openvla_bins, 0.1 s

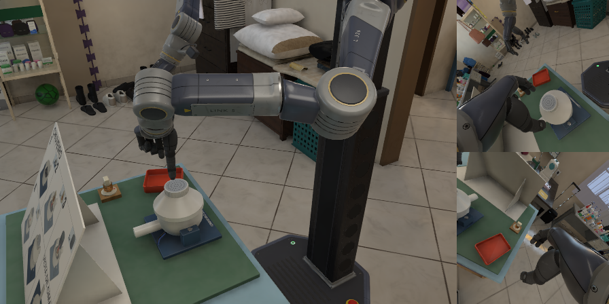R -202 -127 1092, 3 86 52, -88 27 -39, 68, tips 15 6 124, 24 88 126, 6 88 125, -10 40 66, -21 39 59. L -130 22 816, 5 84 54, 30 50 -81, 70, tips 15 -5 125, 24 -89 126, 6 -89 125, -10 -40 66, -22 -39 60. Base. Camera 666, -3 -86 -52

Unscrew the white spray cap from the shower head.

128 128 128 128 128 128 180 128 128 128 128 128 128 128 128 128 128 128 128 128 128 128 130 135 139 128 157 146 185 128 128 128 128 128 128 128 128 128 128 128 128 128 128 128 128 128 128
